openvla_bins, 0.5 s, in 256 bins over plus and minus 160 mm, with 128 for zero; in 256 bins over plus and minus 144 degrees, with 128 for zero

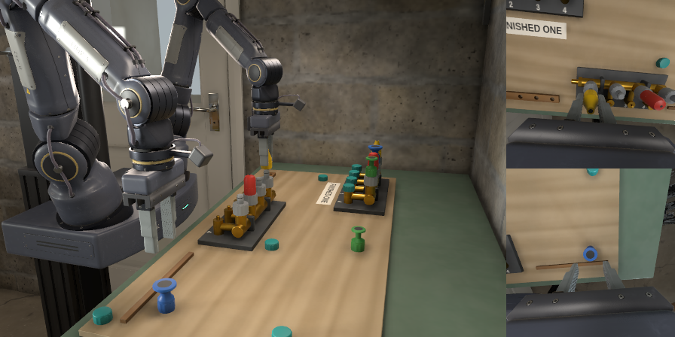R -150 112 720, 3 96 27, -32 27 -91, 46. L 34 -23 1152, 2 96 28, -32 27 -91, 26. Base. Camera 447, -3 -96 -27

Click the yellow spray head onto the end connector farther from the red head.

128 128 128 128 128 128 107 128 136 130 128 128 128 0 128 128 128
